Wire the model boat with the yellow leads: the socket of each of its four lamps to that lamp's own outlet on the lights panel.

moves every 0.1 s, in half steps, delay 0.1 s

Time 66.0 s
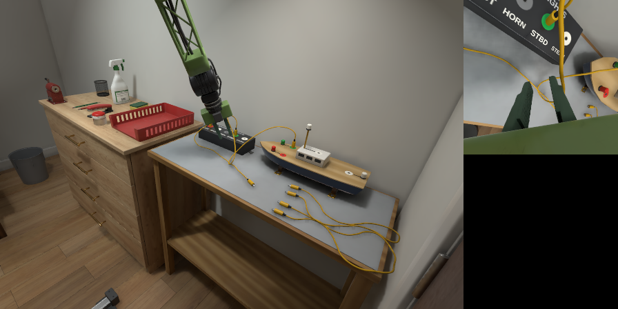C528 R501602472536593511591462516032e431445425

R543504410440484492500
R547504404436484496500
R550504396436488500500
R552504392436490502500
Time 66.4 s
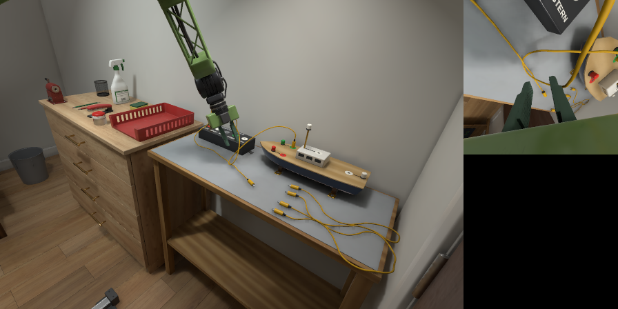C528 R509603454541589480587470540032e434450426

R553508388441494507500
R552510390451500507500
R545520406465504507500
R533532431480504504500
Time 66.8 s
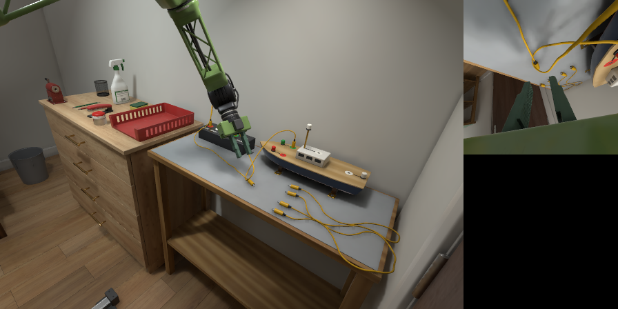C528 R520604432538576447585493552032e443461425

R520536458490502503500
R510528481
R505516494
R500508500
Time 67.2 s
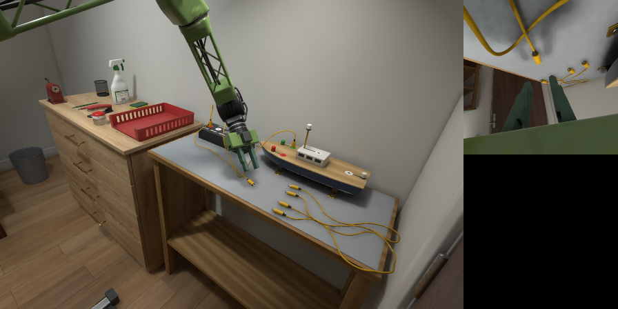C528 R525611421535571439586500551032e450470422

R500504500
hold
hold
hold
R502512498498502500494
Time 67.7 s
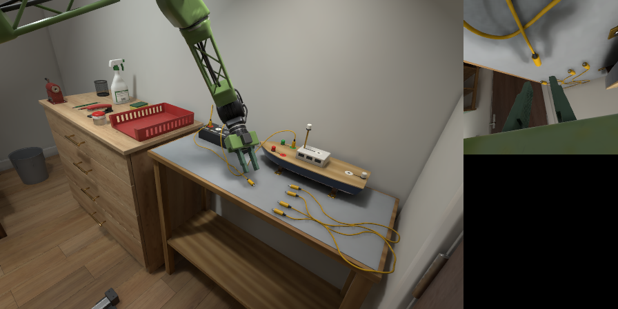C528 R525612421535571439586500551032e450470422

R502526496498502500491
R504538496500500500500
R504540498
R502538500
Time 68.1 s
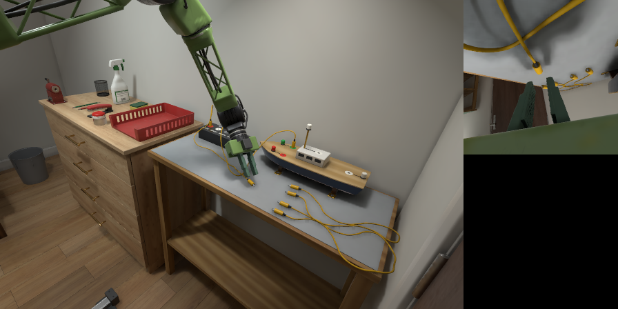C528 R526618421535571439587500550023e452476423

R500534500
R500520500
R500512500
hold
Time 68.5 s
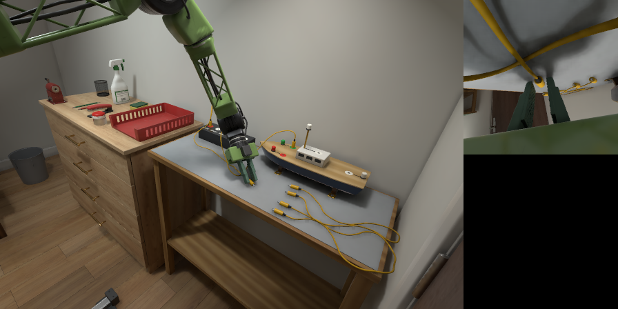C528 R526623421535571439587500550023e453480424

hold
hold
R500500500500500500477
hold
hold
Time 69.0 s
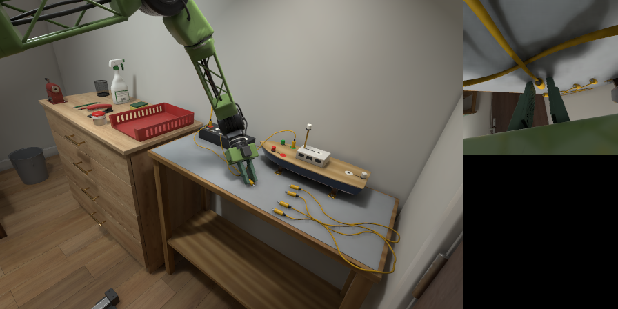C528 R526624421535571439587500550020e453481424

hold
hold
hold
R500492500
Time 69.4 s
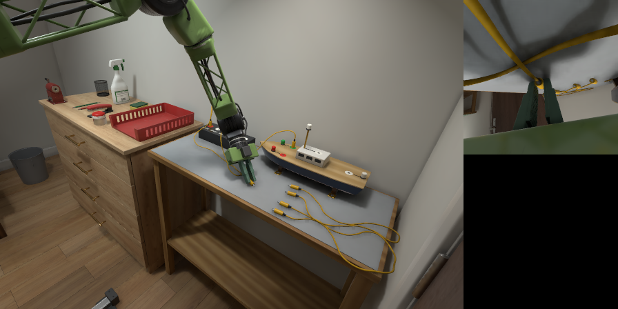C528 R526624421535571439587500550013e453481424

R500476500
R500462500
R500452500
R500462500
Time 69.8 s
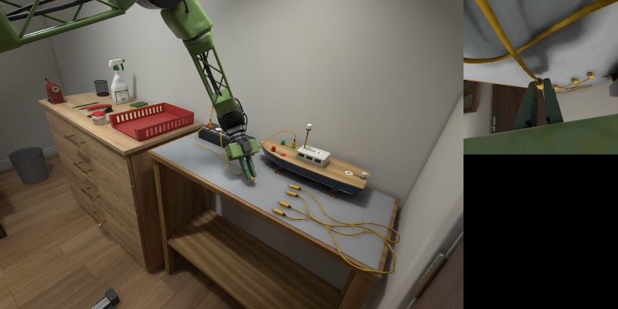C528 R526618421535571439586500550012e452477423

R500480500
hold
hold
hold
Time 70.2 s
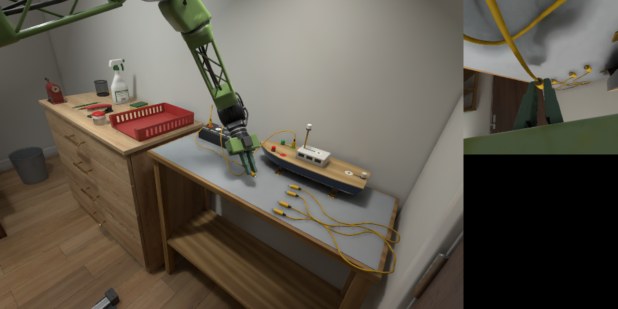C528 R526614421535571439587500550012e451473423

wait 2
R506488503502500498500
R511474509506502497500
R522466518519504488500
R532470527534508481500
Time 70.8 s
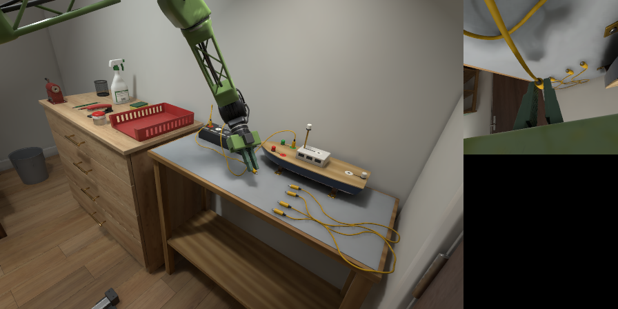C528 R527611422536572441587496549012e451471422

R535474531548512478500
R533476531554516477500
R531480529558518481500
R529482529560520486500
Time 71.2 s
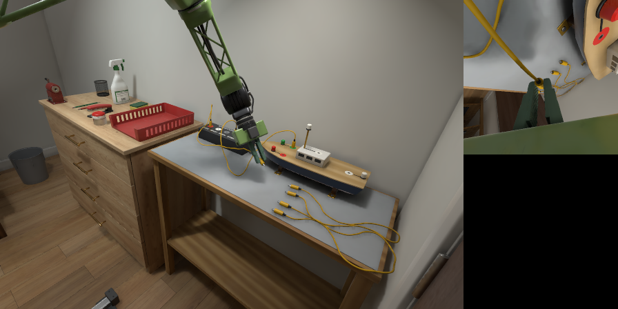C528 R534605429544582464588467534012e450461415

R528484527561520490500
R526484525561522492500
R526484525560522498500
R524482526560522502500
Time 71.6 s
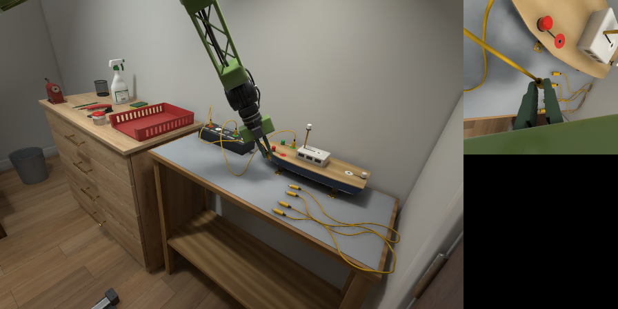C528 R541601435547588498588453497012e452452403

R524482526560522504500
R524484524558522505500
R520488518544516506500
R515492511529508507500
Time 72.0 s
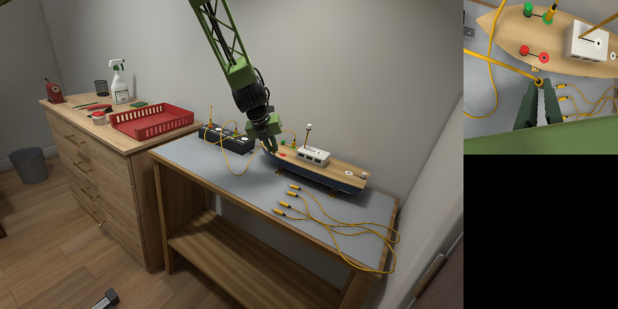C528 R546598440546585524587463467013e455450395

R509494511522506506500
R509494509518506506500
R509494509518506506500
R509494509520506506500
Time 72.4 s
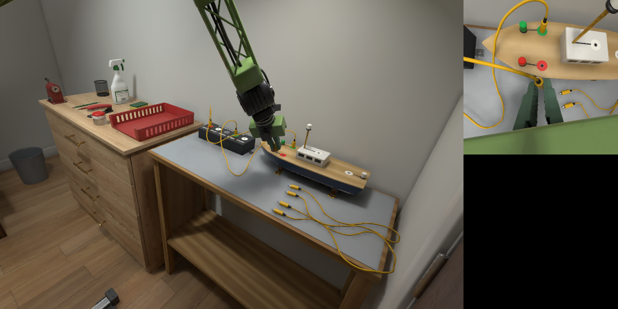C528 R547596442544583533587471459013e456451392

R515492513525508508500
R526486525539510514500
R533490531545512514500
R535506529539508512500
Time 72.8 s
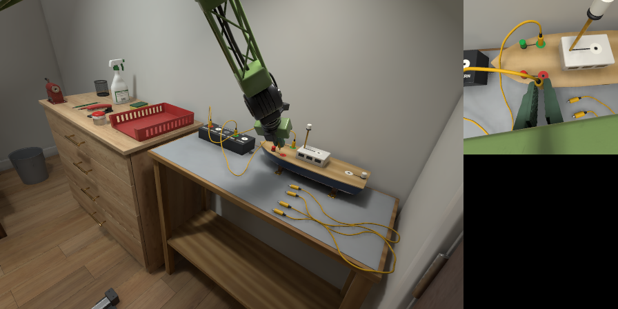C528 R552594446540578549585488449013e459453389

R528518527525504508500
R515524513
R506516503
hold
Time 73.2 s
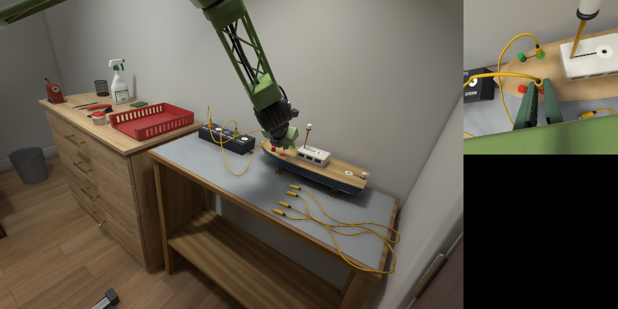C528 R556598450538571559584501445013e465462387

R500504498
hold
hold
hold
R500506500502500500500
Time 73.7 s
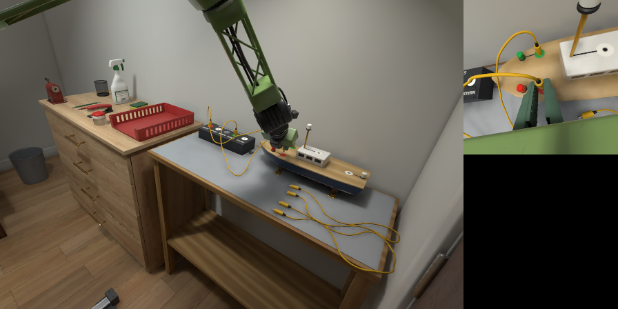C528 R556599450538571559584500445013e465463387

R498510500
R498514498502500498500
R500512498
R500514500
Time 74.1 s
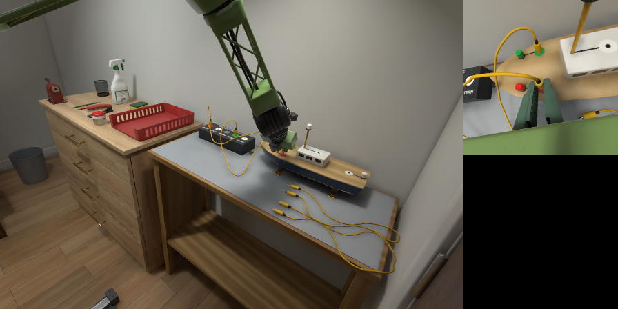C528 R556601450539570560584501445013e466464386

R500514500
R500518500
R500522500
R500526500
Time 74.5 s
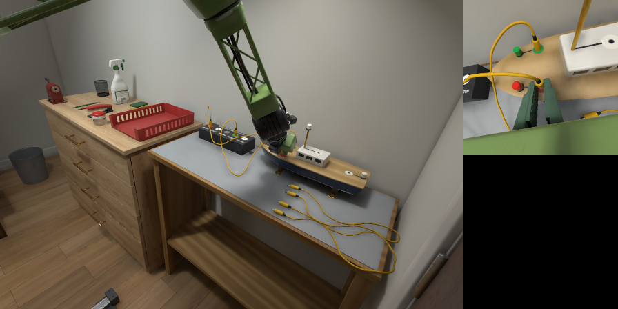C528 R556604449539570560584500445012e467467387

R500526500
R500524500
R500526502
hold
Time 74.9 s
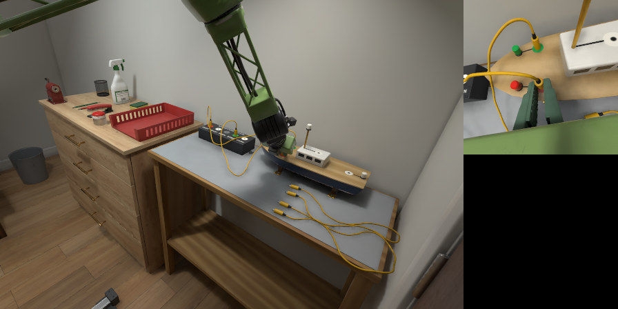C528 R556604450540569561584500445012e468467387

R500528500
hold
hold
R500516500
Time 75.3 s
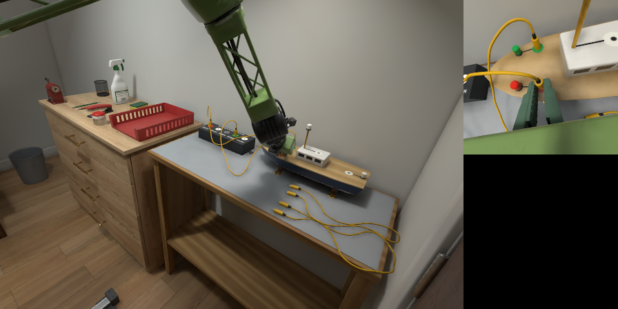C528 R556604450540568561584500445013e468468387

R500508500
R500502500
R500498500
hold
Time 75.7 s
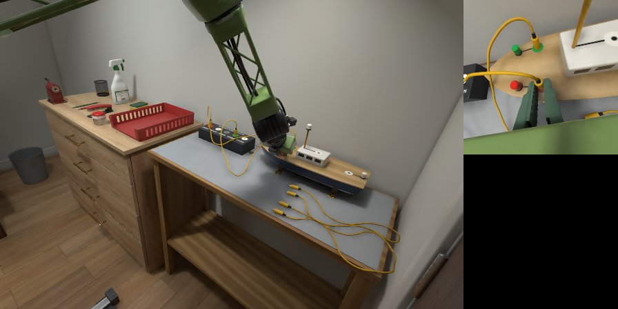C528 R556604450539570560584501445012e467467387

hold
R500498500500500500512
R500500500
hold
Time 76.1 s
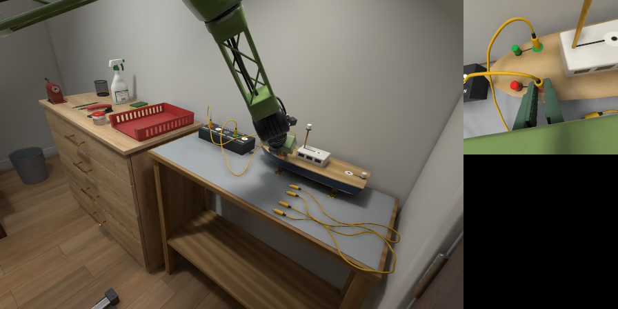C528 R556604450539570560584501445018e467467387

hold
hold
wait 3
R495488491
R490474483500502500500
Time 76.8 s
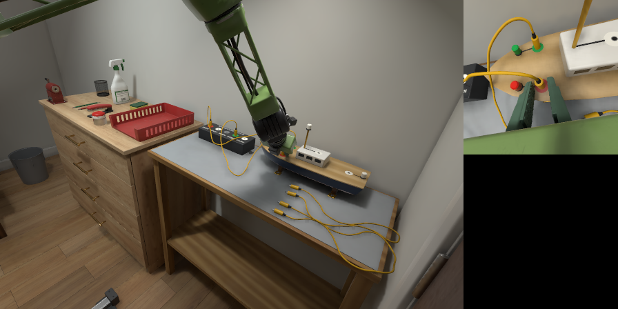C528 R556604450539570560584501445025e467467387

R485452468498508502500
R484442458496516504505
R497444451493534507500
R511456451491552511506
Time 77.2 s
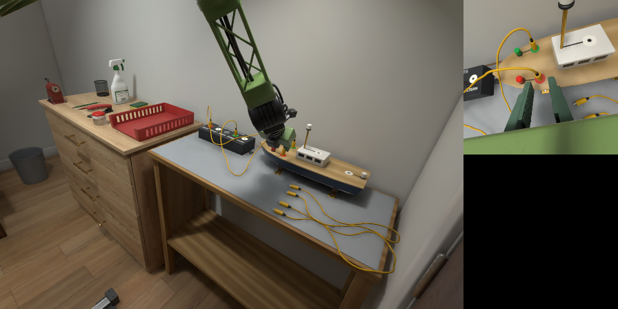C528 R553594442543572555578501438030e463457384

R518474456491560515500
R522486458490562517503
R524496458492562519500
R522502462496562522503
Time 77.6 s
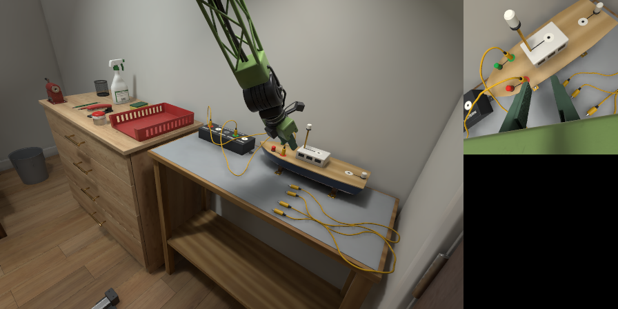C528 R557589432552580529545503411037e457448386

R519504466500560524500
R517508469504558526503
R515508469505556529500
R515508469509554531503
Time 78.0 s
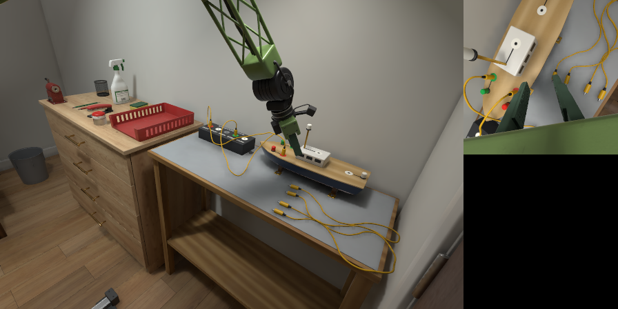C528 R561590424543590507497509400043e458451388

R513512471513554533500
R510514475517552534500
R510514479521548536500
R510516477523546538500
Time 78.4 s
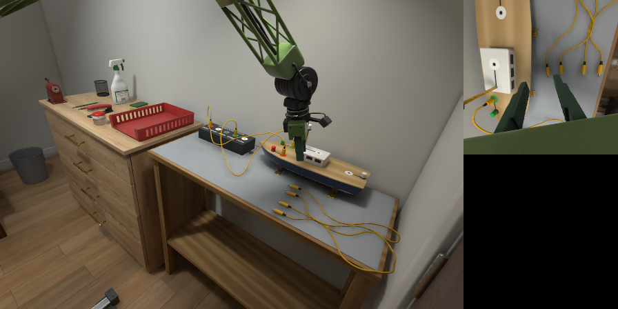C528 R563592419521598506457514411046e465459383

R510520479526542539500
R508522483530540539500
R507524485532536539500
R507528485536534542500
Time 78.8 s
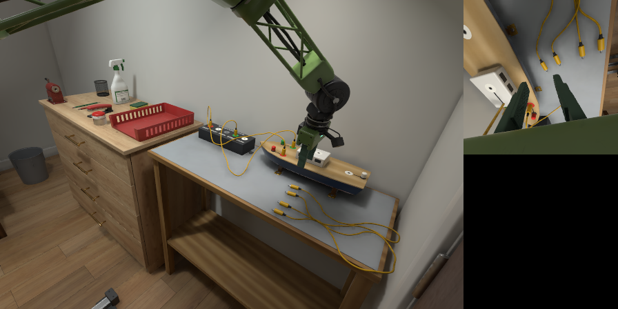C528 R565596415499598521431515429046e472469376

R507530489538530542500
R507532489540528542500
R505540492542524542500
R505546492545520538500
